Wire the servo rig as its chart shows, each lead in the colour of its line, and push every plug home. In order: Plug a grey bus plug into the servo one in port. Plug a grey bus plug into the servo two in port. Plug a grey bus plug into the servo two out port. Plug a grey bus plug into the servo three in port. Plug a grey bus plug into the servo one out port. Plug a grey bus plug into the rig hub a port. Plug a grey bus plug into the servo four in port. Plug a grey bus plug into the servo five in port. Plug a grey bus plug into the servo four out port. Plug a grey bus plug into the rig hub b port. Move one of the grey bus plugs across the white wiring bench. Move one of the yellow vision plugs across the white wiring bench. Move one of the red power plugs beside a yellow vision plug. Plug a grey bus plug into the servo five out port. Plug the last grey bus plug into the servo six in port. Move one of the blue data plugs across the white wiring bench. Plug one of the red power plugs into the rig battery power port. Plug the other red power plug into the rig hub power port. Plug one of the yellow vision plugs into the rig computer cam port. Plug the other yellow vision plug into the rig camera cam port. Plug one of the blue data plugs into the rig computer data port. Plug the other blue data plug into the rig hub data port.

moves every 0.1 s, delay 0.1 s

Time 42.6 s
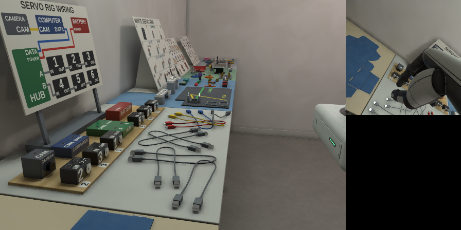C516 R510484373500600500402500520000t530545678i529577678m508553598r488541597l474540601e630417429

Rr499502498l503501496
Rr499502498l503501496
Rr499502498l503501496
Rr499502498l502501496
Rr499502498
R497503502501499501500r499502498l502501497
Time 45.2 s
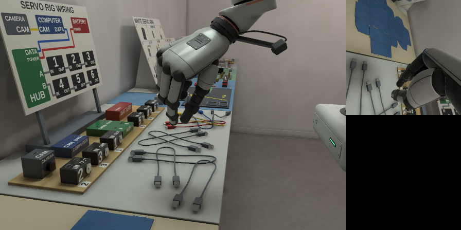C516 R504548410474593526425498433000t530545678i529577678m508553598r486552585l471550581e618418427

R503488491499483501500
R504478485499482503500
R504475482499482503500
R503475482500482503500
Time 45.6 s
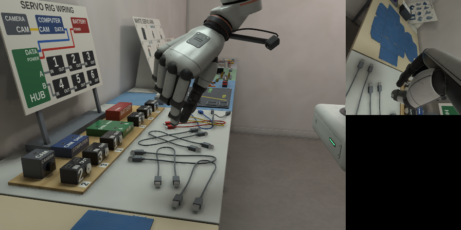C516 R504545407469594517445497416000t530545678i529577678m508553598r486552585l470552580e618418428

R503474482501482502500
R503476483501482502500
R502477483502482502500
R501481486502482501500
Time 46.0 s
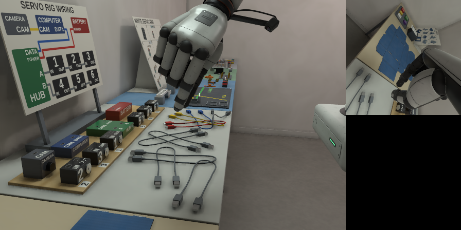C516 R506533398461592508474497403000t530545678i529577678m508553598r486552585l470552580e622418428

R501487490502482500500
R500494495503482500500
R499501500503481500500
R499506504502481499500
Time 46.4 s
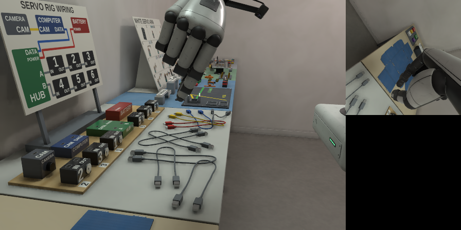C516 R506528394459591502498502400000t530545678i529577678m508553598r486552585l470552580e619418428

R498510507501482499500
R498512509501482499500
R499513510501482499500
R499512510500482500500
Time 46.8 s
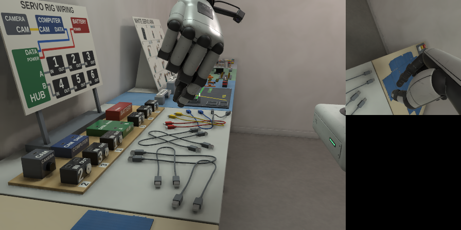C516 R505533396460591492530505405000t530545678i529577678m508553598r486552585l470552580e605420429

R499512510499481500500
R499512509499481500500
R499512509499482500500
R500512509499482500500
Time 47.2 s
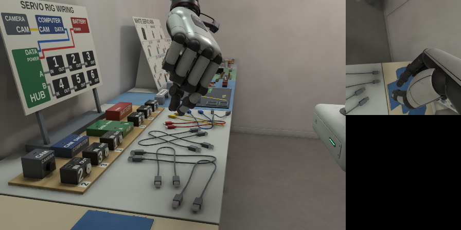C516 R505539400464591479556504417000t530545678i529577678m508553598r486552585l470552580e593425431

R500512510498483500500
R499511510497483500500
R499511510497482501500
R499511509497482501500
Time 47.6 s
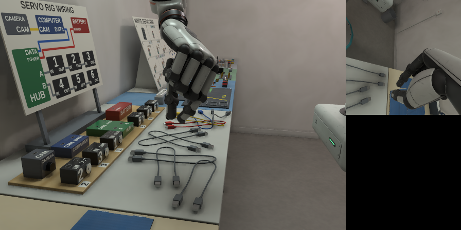C516 R505543403470590468574501433000t530545678i529577678m508553598r486552585l470552580e584429433

R500511509497482501500
R500511509496482501500
R500512510496482501500
R499512510496483501500
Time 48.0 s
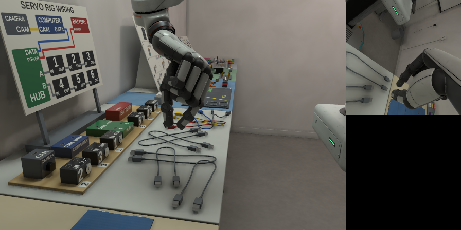C516 R505549407480587454591499459000t530545678i529577678m508553598r486552585l470552580e571438435

R499511509496483502500
R499510509495482502500
R499511508495483501500
R499517508496484501500
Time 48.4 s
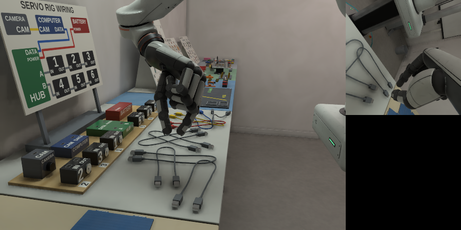C516 R504554410493582443599499486000t530545678i529577678m508553598r486552585l470552580e562446436

R499526507496486502500
R499529505497490501500
R500526502499495501500
R501518500
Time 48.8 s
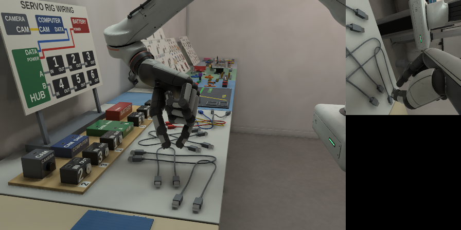C516 R504565413504578438600499505000t530545678i529577678m508553598r486552585l470552580e555456437

R502508500
hold
R501499500
hold
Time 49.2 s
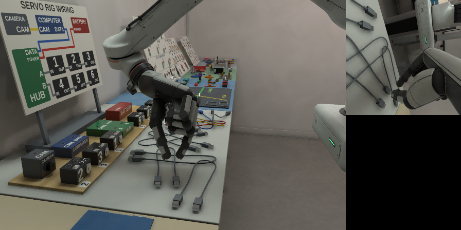C516 R504569413503579438600500505000t530545678i529577678m508553598r486552585l470552580e554456437

hold
hold
R501499500
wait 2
R501499500i500505501
hold
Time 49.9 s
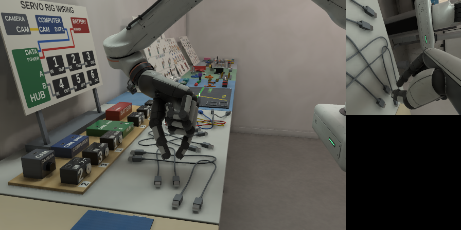C516 R504569412503579438600500505000t530545678i529578678m508553598r486552585l470552580e554456436

Ri500505501
Ri500505501
Ri500505500
Ri501505500
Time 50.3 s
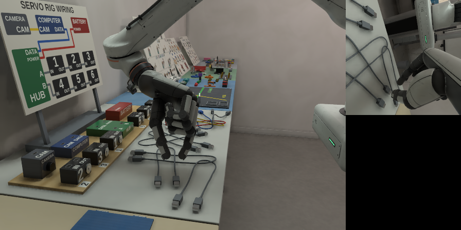C516 R504568412503579438600500505002t530545678i529585679m508553598r486552585l470552580e554456436

hold
Ri500500499
hold
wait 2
R501506497496500500500
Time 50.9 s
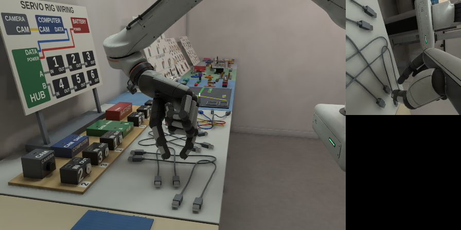C516 R504568412503579438600500505003t530545678i530586678m508553598r486552585l470552580e554456436

R501514494492499500500
R502521493490499499500
R502522493489499500500
R502520495492500501500
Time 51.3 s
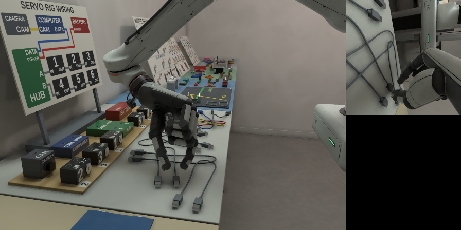C516 R504576409505569428600500507003t530545678i530586678m508553598r486552585l470552580e550465438

R501517498
R501509500499500500500
R501502500500500500500
Rt502500499
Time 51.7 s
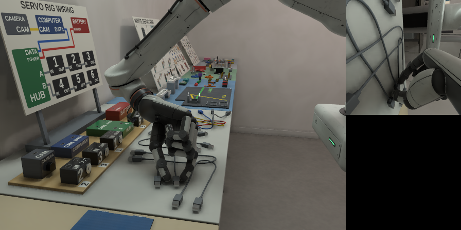C516 R504580408505566425600500507003t528546677i529586678m508553598r486552585l470552580e548468439

hold
R501501500
R501500500t502500500
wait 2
Rt502508499i501495499
Rt502509498
hold
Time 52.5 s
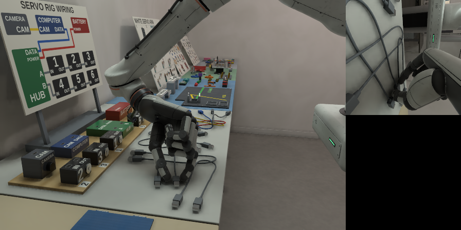C516 R504580408505567426600500506000t529549676i530585678m508553598r486552585l470552580e548468439

R501500500t502502499i500498499
hold
Ri500499500
hold
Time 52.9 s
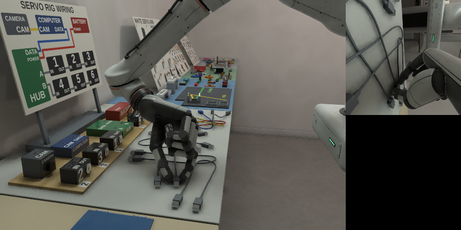C516 R504580408505567426600500506000t530551676i530584677m508553598r486552585l470552580e548468439

Rt501501500
Rt501501500i501500500
Ri501501500
Rt501500500
